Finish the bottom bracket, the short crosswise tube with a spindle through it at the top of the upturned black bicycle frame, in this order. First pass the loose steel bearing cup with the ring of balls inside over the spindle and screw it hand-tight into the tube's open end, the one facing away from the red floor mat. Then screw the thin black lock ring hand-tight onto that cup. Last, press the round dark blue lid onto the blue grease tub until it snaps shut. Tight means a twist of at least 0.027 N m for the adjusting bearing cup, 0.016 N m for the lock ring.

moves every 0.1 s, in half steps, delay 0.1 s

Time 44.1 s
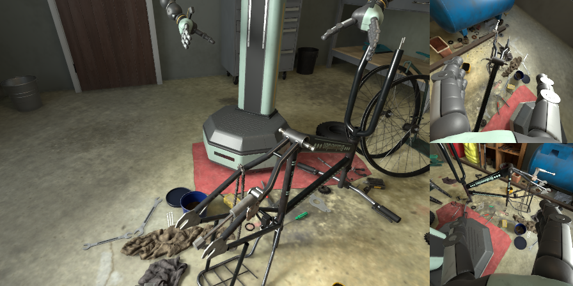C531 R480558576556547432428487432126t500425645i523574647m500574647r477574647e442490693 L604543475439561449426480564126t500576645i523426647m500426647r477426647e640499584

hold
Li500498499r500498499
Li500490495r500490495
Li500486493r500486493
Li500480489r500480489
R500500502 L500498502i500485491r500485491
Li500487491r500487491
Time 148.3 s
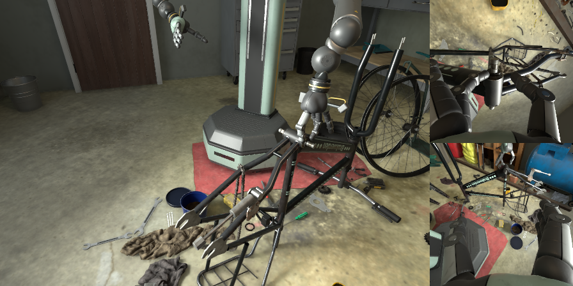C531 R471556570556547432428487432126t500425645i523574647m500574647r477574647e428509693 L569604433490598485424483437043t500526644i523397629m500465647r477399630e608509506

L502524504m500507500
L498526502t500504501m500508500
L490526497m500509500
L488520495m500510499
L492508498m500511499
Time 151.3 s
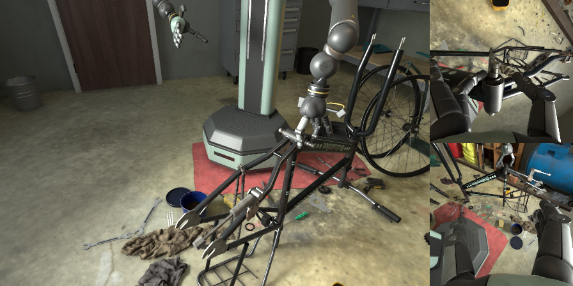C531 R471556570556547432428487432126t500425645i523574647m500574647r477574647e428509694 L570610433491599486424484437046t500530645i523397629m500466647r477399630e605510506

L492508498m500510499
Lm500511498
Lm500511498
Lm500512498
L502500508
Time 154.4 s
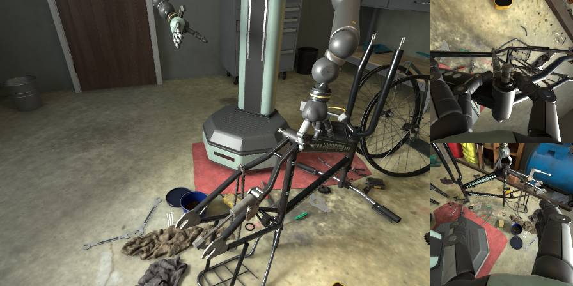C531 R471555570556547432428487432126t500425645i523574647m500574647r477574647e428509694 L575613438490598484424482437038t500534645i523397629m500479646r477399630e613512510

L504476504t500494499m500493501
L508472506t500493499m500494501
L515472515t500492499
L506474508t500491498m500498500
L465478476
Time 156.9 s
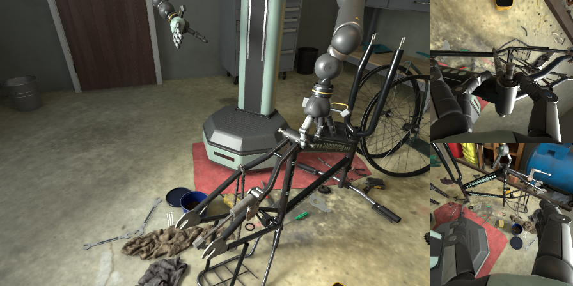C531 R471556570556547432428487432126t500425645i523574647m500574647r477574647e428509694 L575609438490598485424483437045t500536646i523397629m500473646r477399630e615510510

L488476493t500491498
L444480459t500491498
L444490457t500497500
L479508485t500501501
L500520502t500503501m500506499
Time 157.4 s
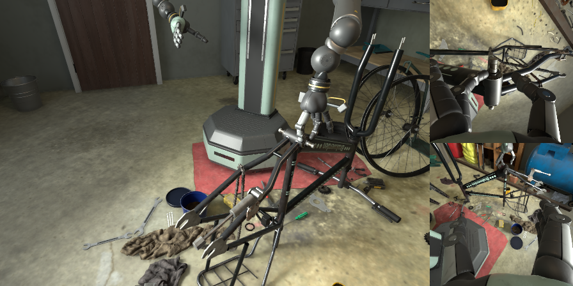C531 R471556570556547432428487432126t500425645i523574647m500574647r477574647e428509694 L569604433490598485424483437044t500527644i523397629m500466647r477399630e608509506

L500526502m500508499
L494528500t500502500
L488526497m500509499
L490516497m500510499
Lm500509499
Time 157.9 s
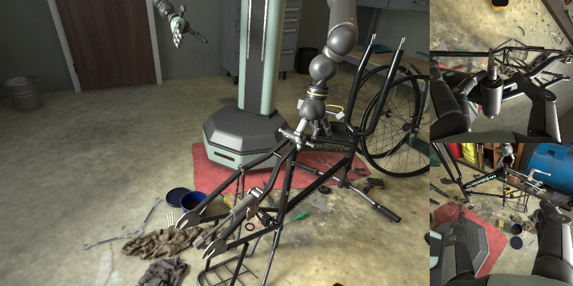C531 R471556570556547432428487432126t500425645i523574647m500574647r477574647e428509694 L569610433491598485424483437045t500530645i523397629m500467647r477399630e604510506

Lm500509499
Lm500509499
hold
L515506519m500509499
L544514543
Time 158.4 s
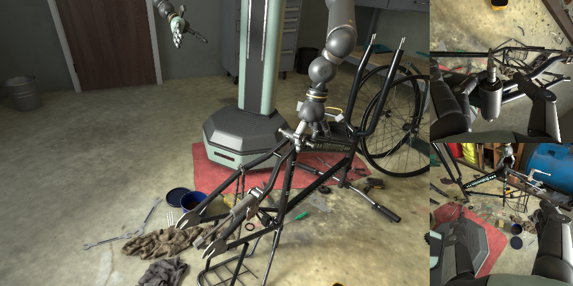C531 R471556570556547432428487432126t500425645i523574647m500574647r477574647e428509694 L569611433490598485424483438042t500531645i523397629m500470647r477399630e605511507

L544506543
L523488517m500497500
L506478506m500494501
L504472504t500493499m500494501
L511470511t500492499
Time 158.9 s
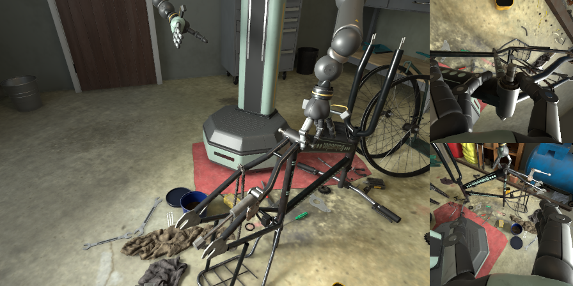C531 R471556570556547432428487432126t500425645i523574647m500574647r477574647e428509694 L575610438490598485424483437044t500536646i523397629m500474646r477399630e615510510

L517472517t500492498m500498500
L486476493t500491498
L444480459t500491498
L444490457t500497500
L481508485t500502501
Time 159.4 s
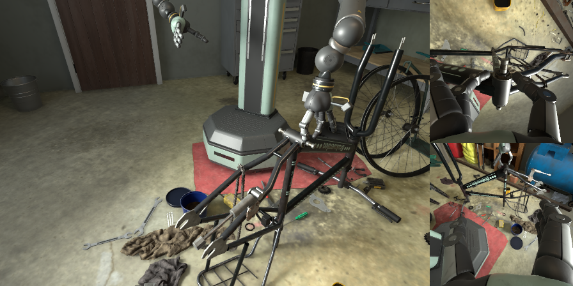C531 R472555570556547432428487432126t500425645i523574647m500574647r477574647e428509694 L570604434490598485424483437041t500528644i523397629m500468647r477399630e608508506

L500522502
L500528502m500508500
L496528498m500508500
L490524497t500501500m500509500
L492514498m500511499
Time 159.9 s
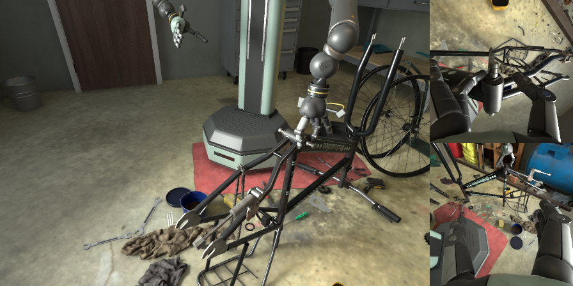C531 R471556570556547432428487432126t500425645i523574647m500574647r477574647e428509694 L569610433491598485424483437046t500530645i523397629m500466647r477399630e604510506

Lm500510499
L494500504m500509498
Lm500509498
hold
L502502506
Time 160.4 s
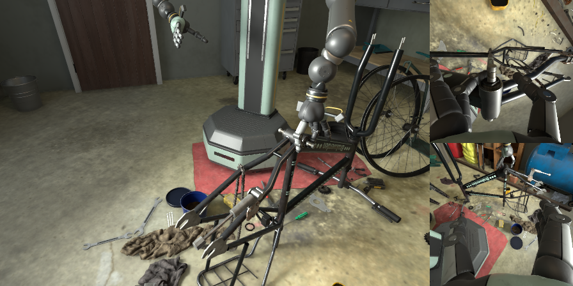C531 R472555570556547432428487432126t500425645i523574647m500574647r477574647e428509694 L569611432491598485424483438042t500530645i523397629m500470647r477399630e603510506

L509508511t500499500m500506499r500499499
L515498515500498498500m500503500
L517482519500498492500t500494499i500503502m500505499r500501500
L511480515501498478500t500491498i500506505m500510497r500504503
L502490508502498462500i500506505m500510497r500507505
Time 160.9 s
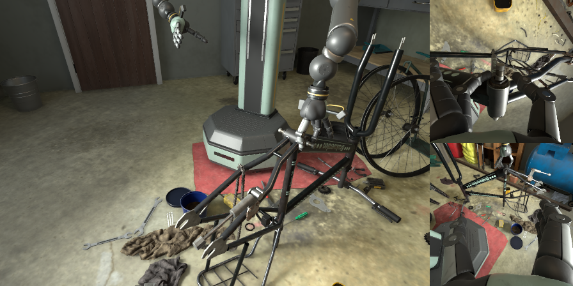C531 R472555570556547432428487432126t500425645i523574647m500574647r477574647e428509694 L573609436498599485423489437030t500526644i523400631m500479645r477402634e607510507

L492500502503500446500t500492498i500506505m500508498r500506504
L488502497502502434500t500494499i500506505m500508498r500503502e349502479
L490498499502504440500i500507505r500501500e356502493
L494496506502502468500t500495499i500507504m500511497r500499499
Li500507504
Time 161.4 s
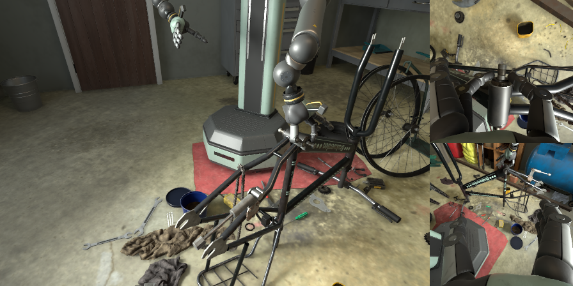C531 R471556570556547432428487432126t500425645i523574647m500574647r477574647e428509693 L572609435540590487425524438023t500521643i523408638m500480645r477414642e581510503

L500498504t500494499i500507504m500512496r500497498
L500498504499500510500i500507504m500511497
L502498504498498532500i500507504
L504498504497496550500t500493498i500506503
L506498504499498558500
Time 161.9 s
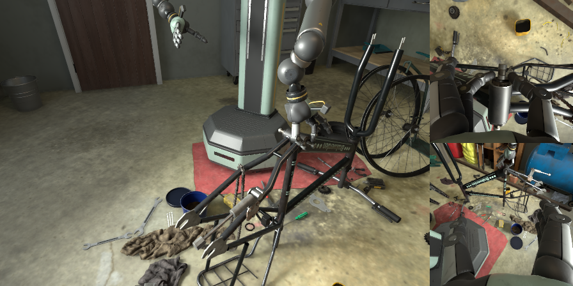C531 R471556570556547432428487432126t500425645i523574647m500574647r477574647e428509694 L572609435529595486424514437021t500521644i523419644m500482646r477415642e586511503

L506498504497500558500
L504498506491502554500
L502498506490504541500
L498496506495504522500t500492498i500501500m500509497
hold
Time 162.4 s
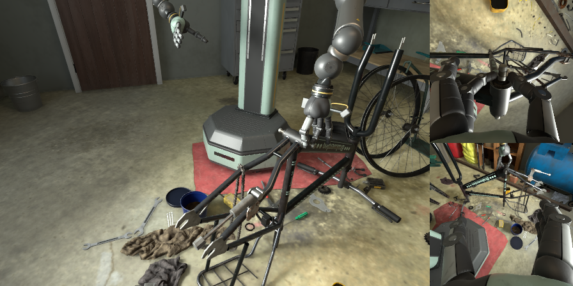C531 R472555570556547432428487432126t500425645i523574647m500574647r477574647e428509694 L573609435486597481425477438018t500520644i523422645m500484645r477415642e615512511

hold
hold
L496498506t500494498i500498499m500508497r500496497
L498494504t500503500i500490495m500498500r500492494
L500472506498500498500t500513501i500484491m500485502r500486490
L500446508496500494500t500517501i500481488m500480502r500487491
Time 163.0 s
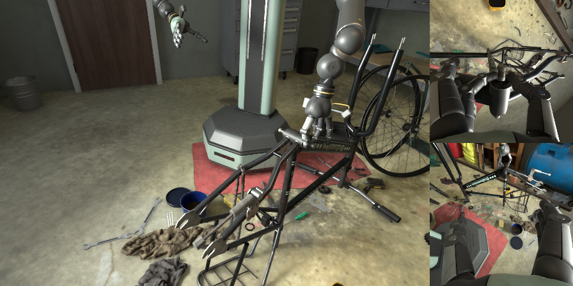C531 R472556570556547432428487432126t500425645i523574647m500574647r477574647e428509694 L573609435485597481425476438019t500520644i523417642m500484645r477413641e616511511

L493422516493502488500t500515501i500484489m500481501
L482416529491506483500i500489492m500490500
L455442549489516481500m500497500r500495495
L432476568489524481500r500495496e494514504
L417496579491528481500e478528503
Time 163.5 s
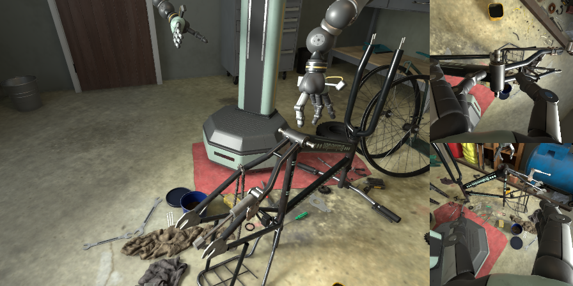C531 R472556570556547432428487432126t500425645i523574647m500574647r477574647e428509694 L567592443496596473417482447054t500536645i523397629m500464647r477401632e622508512

L417498579491530481500e466528500
L417500577489530481500
L419508575489530481500
L424528572491530481500
L432550562491528483500
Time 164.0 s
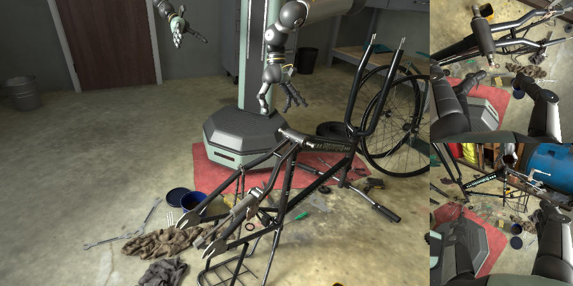C531 R471556570556547432428487432126t500425645i523574647m500574647r477574647e428509693 L544593464504593463404494473054t500536645i523397629m500465647r477397629e610517512

L453576541493522490500
L472598524494518496500
L487610509494512498500
L498608502494510500500
L500606498496510502500
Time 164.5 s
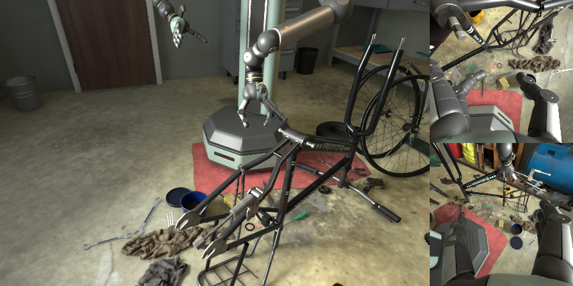C531 R471555570556547432428487432126t500425645i523574647m500574647r477574647e428509694 L535614472505590458401501490054t500536645i523397629m500465647r477397629e605522515

L500600496496510504500
L500578494496508502500
L502552496
L502526498498502502500
hold
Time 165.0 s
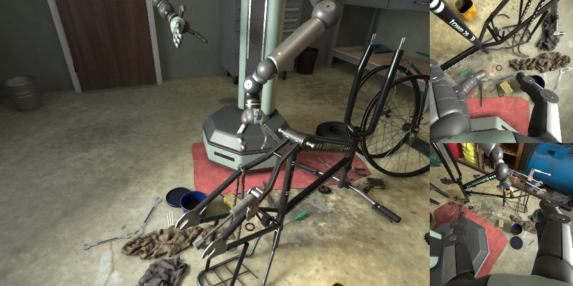C531 R471556570556547432428487432126t500425645i523574647m500574647r477574647e428509694 L534638471502589455400501497054t500536645i523397629m500465647r477397629e597527517

hold
hold
hold
R502502500 L500504500
R502510502e500512500 L502510500e500514502
R500518502e498520500 L502516502e502522502
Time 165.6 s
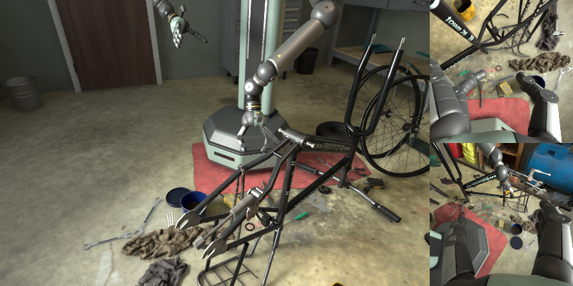C531 R471556570556547432428487432126t500425645i523574647m500574647r477574647e428510694 L534639471501589454400500497054t500536645i523397629m500465647r477397629e597528517

R500522500e498526500 L502522502e502528500
R502528500e498532498 L500528500e500532500
R502536502e500538500 L500538500e498540500
R502544502e500544500 L500544500e496544500
R502548500e502548498 L500548500e494546502
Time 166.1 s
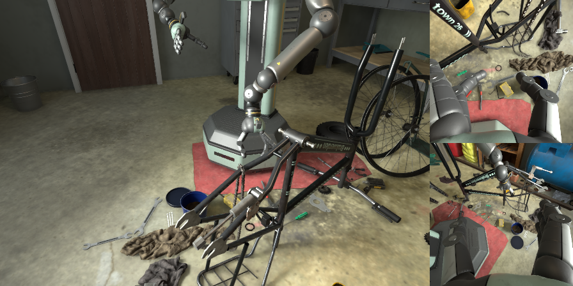C531 R471565570556547432428487432126t500425645i523574647m500574647r477574647e428520694 L535648471501589454400500497054t500536645i523397629m500465647r477397629e597537517

R500552500e504548498 L500550500e492546504
R500546500e502544498 L500546502e496542502
R502538502e500540500 L500540500e498540500
R502536502e500540500 L502536498e500540500
R502536500e498538500 L502534500e502538500
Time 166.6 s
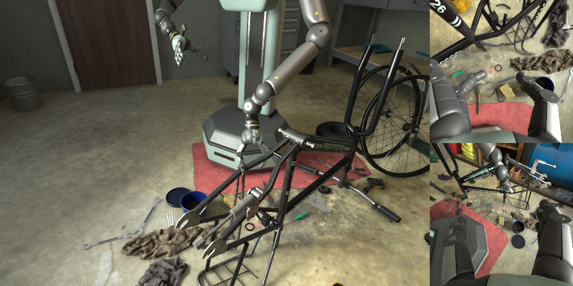C531 R471577570556547432428487432126t500425645i523574647m500574647r477574647e429531694 L534660471501589454400500498054t500536645i523397629m500465647r477397629e596549518

R502538500e498540498 L502538502e500540500
R500536500e500540500 L500538500e500540498
R500540502e500542500 L500540500e498542500
R502540502e500542500 L500538500e500542500
R502540500e500542500 L500540502e498542500
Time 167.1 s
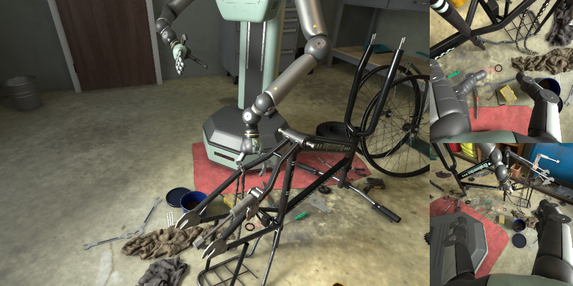C531 R471588570556547432428487432126t500425645i523574647m500574647r477574647e429542693 L535671471501589454400500497054t500536645i523397629m500465647r477397629e596560517

R502538500e500542498 L502540500e498540500
R500538500e500540500 L500538500e498540500
R500538500e500538500 L500536500e500540500
R500538502e500540500 L500538500e500540500
R502542502e500542500 L502542500e498542500
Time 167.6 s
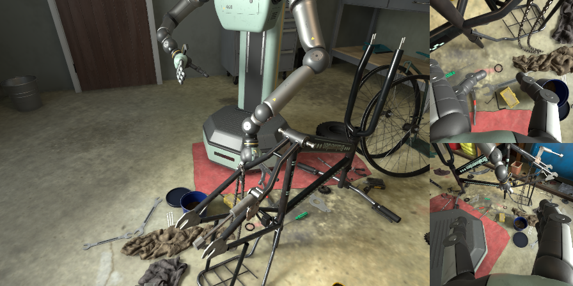C531 R471599570556547432428487432126t500425645i523574647m500574647r477574647e429553693 L535682471501589454400500497054t500536645i523397629m500465647r477397629e596571517

R502540500e500542500 L500540500e498540500
R502540500e500542498 L500540502e500542500
R500536500e498540500 L500536500e502540500
R500538500e500540500 L502538500e500540500
R502540502e500540500 L502540500e498540500
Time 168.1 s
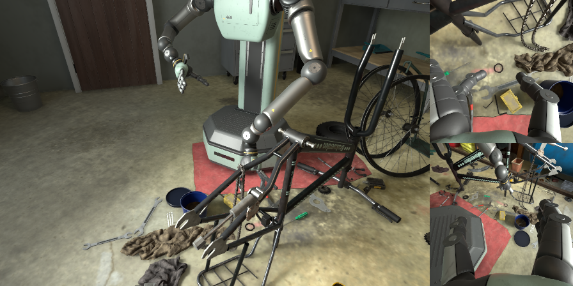C531 R471610570556547432428487432126t500425645i523574647m500574647r477574647e428565693 L535693471501589454400500497054t500536645i523397629m500465647r477397629e596582517

R502538502e500540500 L500538502e500540500
R500538500e500540500 L500538500e500540500
R500538500e500540498 L500540500e498540500
R502540500e500540500 L500540500e498540500
R502538500e500540500 L500538500e500540500
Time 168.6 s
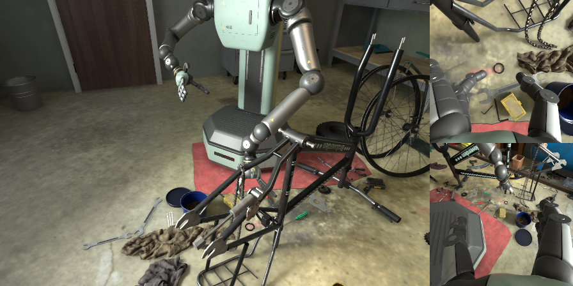C531 R471621570556547432428487432126t500425645i523574647m500574647r477574647e429576693 L535705471501589454400500498054t500536645i523397629m500465647r477397629e596593517

R500536500e500540500 L502536500e502540500
R500538502e500540500 L502538500e500540500
R502538502e500540500 L500538500e500540500
R502540500e500540500 L498538500e498540500
R500538500e500540500 L500538502e500540500
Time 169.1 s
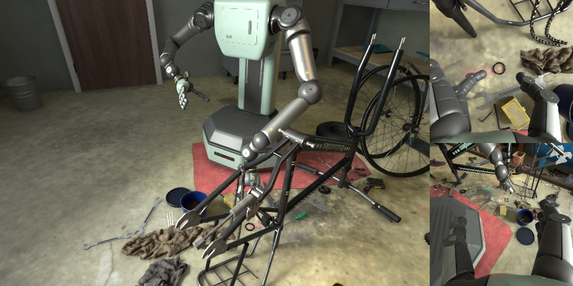C531 R471631570556547432428487432126t500425645i523574647m500574647r477574647e429584693 L535714471501589454400500497054t500536645i523397629m500465647r477397629e596601517

R500538500e500540500 L500538500e500540500
R502536502e498540500 L500536500e502540500
R500532500e496538500 L500532500e504538498
R500522500e496530500 L500522500e506530496
R500516500e498520500 L500516500e502522498
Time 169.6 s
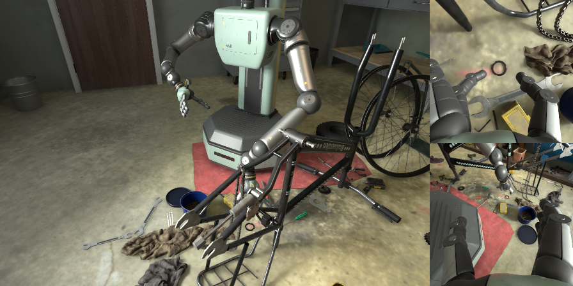C531 R471641570556547432428487432126t500425645i523574647m500574647r477574647e428595693 L535724471501589454400500497054t500536645i523397629m500465647r477397629e597612517

R502510502e500510500 L500510500e500512500
hold
hold
R500500500
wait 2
L502512496498500502500
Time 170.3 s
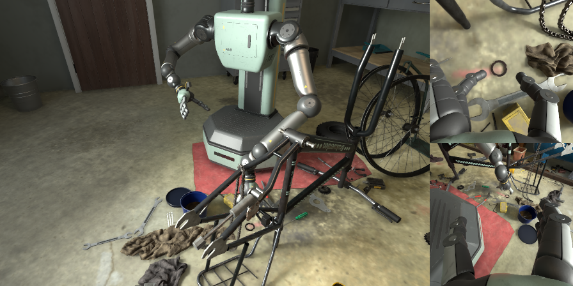C531 R471644570556547432428487432126t500425645i523574647m500574647r477574647e428598693 L535727471501589454400500497054t500536645i523397629m500465647r477397629e597615517

L504528494494500504500
L506540492492500506500
L507544490490500505500
L507538490492498506500
L502526494494500504500
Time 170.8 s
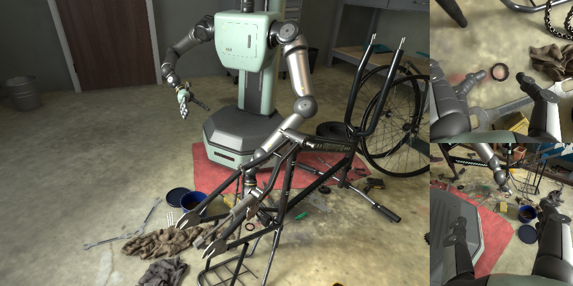C531 R471644570556547432428487432126t500425645i523574647m500574647r477574647e428598693 L536736469498586449400496497054t500536645i523397629m500465647r477397629e593619520

L502514496496500502500
hold
hold
hold
L500508500
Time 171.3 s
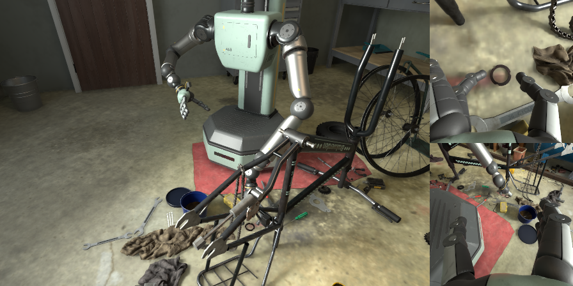C531 R471644570556547432428487432126t500425645i523574647m500574647r477574647e428598693 L536738468497585447400495497054t500536645i523397629m500465647r477397629e591620521

L500518498
L500522500
L500520500
L500512500
hold
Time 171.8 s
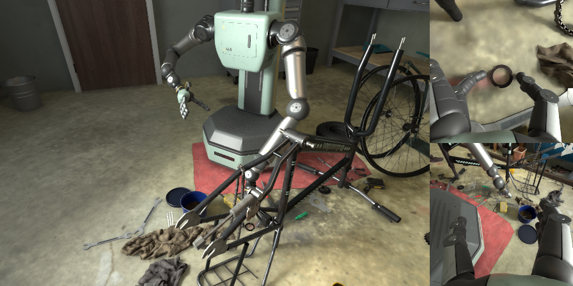C531 R471644570556547432428487432126t500425645i523574647m500574647r477574647e428598693 L536742468498585447400496497054t500536645i523397629m500465646r477397629e587622523

hold
L500504502t500498499m500501501
L500498502t500495500m500504501
Lt500495500
Lt500495500m500505500
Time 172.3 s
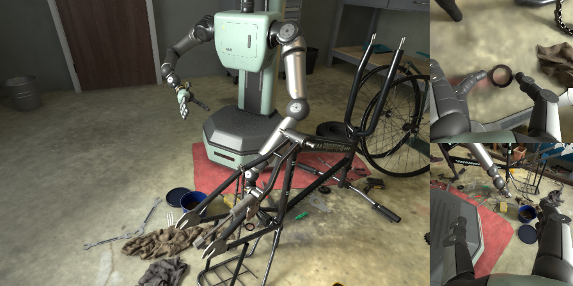C531 R471644570556547432428487432126t500425645i523574647m500574647r477574647e428598693 L536742468498585447400496497049t500533645i523397629m500466646r477397629e588621522

Lt500495500m500505500
Lt500495500m500505500
Lt500495500m500505500
Lt500495500m500505500
Lt500495500m500505500
